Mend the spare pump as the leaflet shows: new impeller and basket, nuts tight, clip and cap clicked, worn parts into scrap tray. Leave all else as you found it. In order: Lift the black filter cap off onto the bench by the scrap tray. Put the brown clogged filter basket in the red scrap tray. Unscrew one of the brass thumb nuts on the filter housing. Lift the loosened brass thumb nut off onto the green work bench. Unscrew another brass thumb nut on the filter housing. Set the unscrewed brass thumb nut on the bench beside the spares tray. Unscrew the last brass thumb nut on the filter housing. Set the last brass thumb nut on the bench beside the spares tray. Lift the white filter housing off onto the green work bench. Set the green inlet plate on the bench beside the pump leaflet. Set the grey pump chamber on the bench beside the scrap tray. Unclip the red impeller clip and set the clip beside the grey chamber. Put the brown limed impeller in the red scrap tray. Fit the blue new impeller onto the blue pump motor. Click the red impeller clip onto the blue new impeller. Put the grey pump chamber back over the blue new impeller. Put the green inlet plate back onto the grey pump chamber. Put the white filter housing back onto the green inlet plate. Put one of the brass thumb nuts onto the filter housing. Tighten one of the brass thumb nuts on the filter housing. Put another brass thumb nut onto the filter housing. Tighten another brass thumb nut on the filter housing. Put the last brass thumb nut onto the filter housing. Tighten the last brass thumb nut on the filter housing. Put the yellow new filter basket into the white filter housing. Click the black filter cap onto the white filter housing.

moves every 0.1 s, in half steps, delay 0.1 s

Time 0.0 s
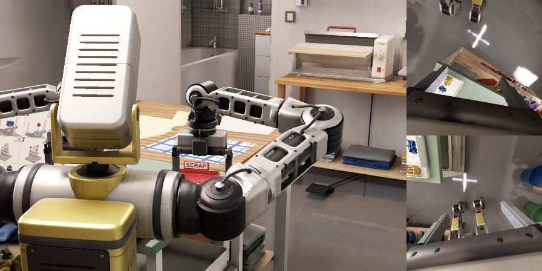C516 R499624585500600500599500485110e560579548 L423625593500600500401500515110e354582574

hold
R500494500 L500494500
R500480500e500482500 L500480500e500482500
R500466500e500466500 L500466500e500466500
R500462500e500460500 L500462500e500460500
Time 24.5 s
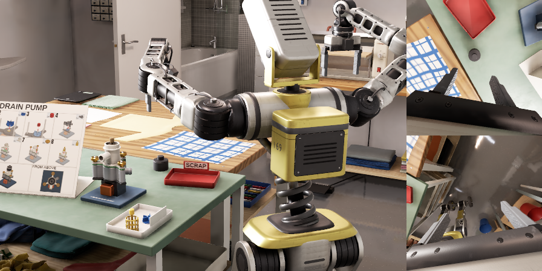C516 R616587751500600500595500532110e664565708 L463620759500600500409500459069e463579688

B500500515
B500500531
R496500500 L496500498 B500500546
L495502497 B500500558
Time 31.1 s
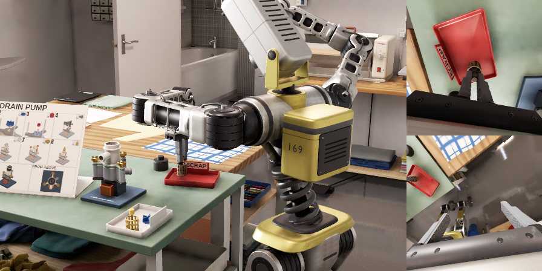C516 R564587762500600500574500567110e626565743 L483657730500600500433500425012e461596661

L505526498
hold
hold
L500500500500500500516
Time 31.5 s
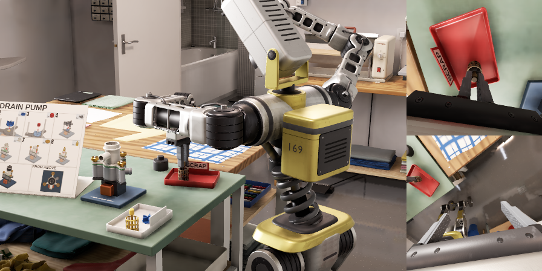C516 R564587762500600500574500567110e626565743 L484661729500600500433500425012e461598661

hold
hold
hold
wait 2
L500470500
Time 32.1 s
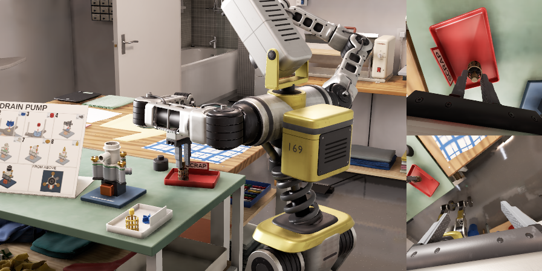C516 R564587762500600500574500567110e626565743 L484661729500600500433500425028e461598661

L496442498500496500503
L477434489500474500500
L454440475500450500500
L433444465500438500500
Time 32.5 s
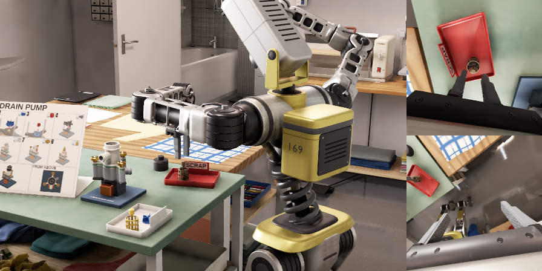C516 R565587762500600500574500567110e626565743 L482651728500600500440500420031e460593659

L421446457500438500500
L416446454500438500500e462468446
L414446453498438499500e469466449
L416446454498438499500
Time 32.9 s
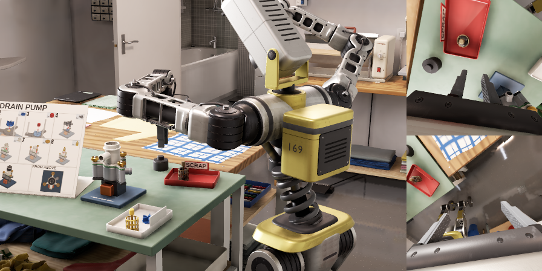C516 R564587762500600500574500567110e626565743 L465639720500600501483501402031e451586648

L416446454500438500500
L417446457499438502500
L422454459499438502500
L438482467500438500500
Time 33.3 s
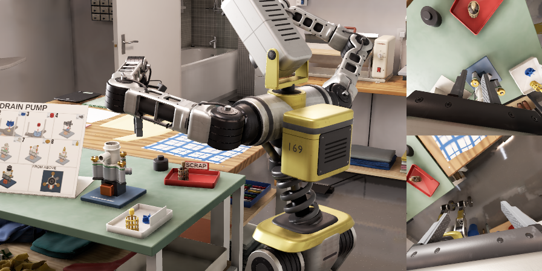C516 R564587762500600500574500567110e626565743 L446627710500600500530500405031e446580638

L456508476500442500500
L478514487498464499500
hold
L500500500
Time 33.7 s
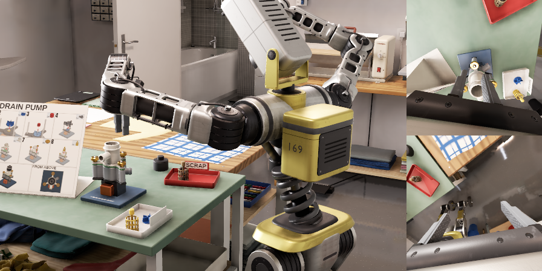C516 R564587762500600500574500567110e626565743 L436626704501600500564500424031e444580633

hold
L500504500499502502500
L499524497496500505500
L499548497493500505500
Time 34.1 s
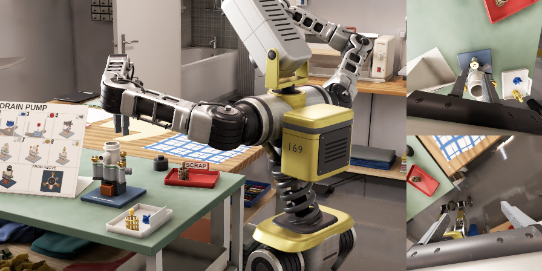C516 R564587762500600500574500567110e626565743 L436626704500600500564500424031e444580633

L499564497
L500566500
L498556499
L500540500
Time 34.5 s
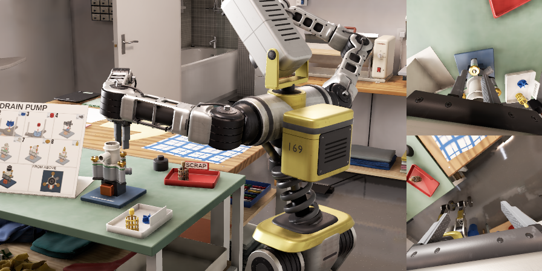C516 R564587762500600500574500567110e626565743 L436637703498600496564499424031e444585634

L500520500
hold
L500500500
hold
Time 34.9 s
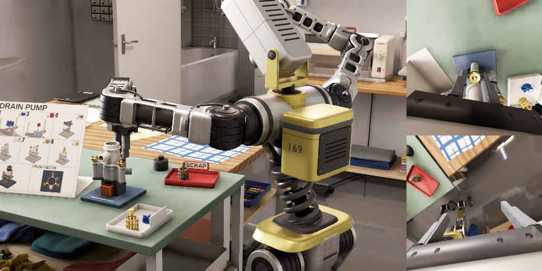C516 R564587762500600500574500567110e626565743 L436644703498600496565499424031e443588633

hold
hold
L500500500499500502469
hold
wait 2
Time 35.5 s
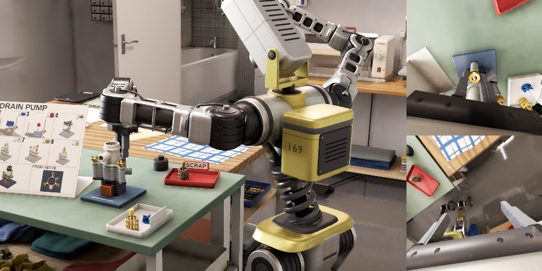C516 R564587762500600500574500567110e626565743 L436644703497600496565499424023e443588633

L500498500500474500500
L500498500502430501500
L499498502503398504500e502490501
L499498502504386506500
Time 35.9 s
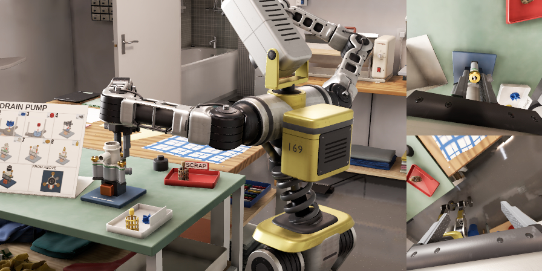C516 R564587762500600500574500567110e626565743 L436644703498600496587499450023e443588634

L499498502503386508500
L498498504503386508500
L496498503503386508500
L496498503503386508500
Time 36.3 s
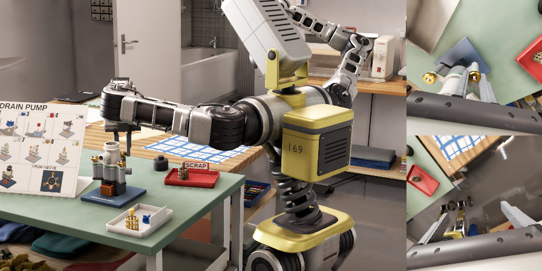C516 R564587762500600500574500567110e626565743 L437644703499600495594502533023e444587634

L495498502502386510500
L495498502502386510500
L493498501502386510500
L493498501500386509500e504486506
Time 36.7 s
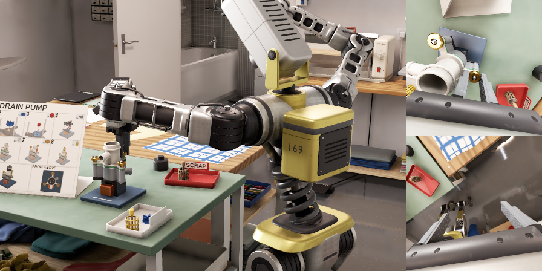C516 R565587762500600500574500567110e626565743 L437644703499600496546503589023e443586634

L494498499500384509500
L494498499500384509500
L494498499501386507500
L495498497502386505500
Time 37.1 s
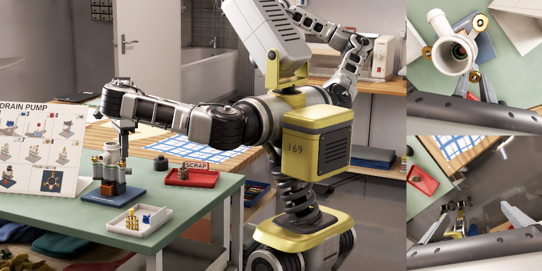C516 R565587762500600500574500567110e626565743 L437644704498600497453502588023e444584634

L495498497500412504500
L495498496498458504500
L495498496499488502510
L495498496499498502508
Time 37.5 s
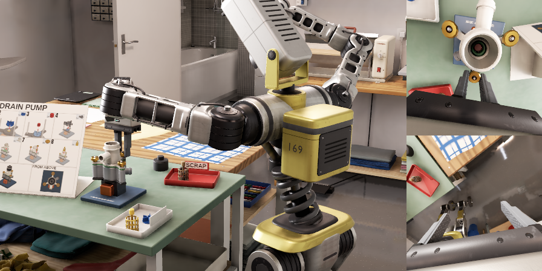C516 R564587763500600500574500567110e626565743 L437644704498600496416501554023e444584634

hold
hold
L500492500498528499500
L500476500499574497500
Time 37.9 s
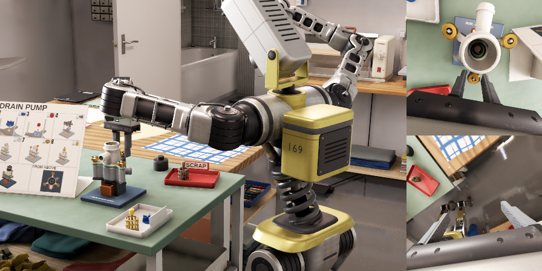C516 R564587762500600500574500567110e626565743 L436644703498600496417501556031e444584634

L500474500497604496500
L500486500497614496500
L502498501498616495500
L501502503496616494500e502500505
